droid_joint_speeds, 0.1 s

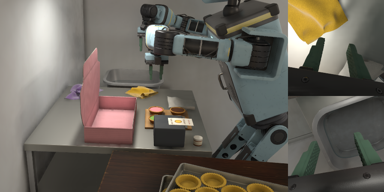R joints 107 62 -66 111 93 -108 -36, 453 -337 194, 1 -1 -100, 99 -10 1, 60. L joints 117 -6 -96 85 94 -83 9, 407 -125 99, 0 -2 -100, -99 -15 0, 39. Torso joints 433. Base. Camera 460 1450 580, 0 -94 -35, -100 -1 3

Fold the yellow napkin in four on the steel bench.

[0.00, 0.00, 0.00, 0.00, 0.00, 0.00, 0.00, 0.45, 0.00, -0.18, -0.03, -0.11, -0.05, -0.03, 0.11, 0.67, 0.000, 0.000, 0.000, 0.00]
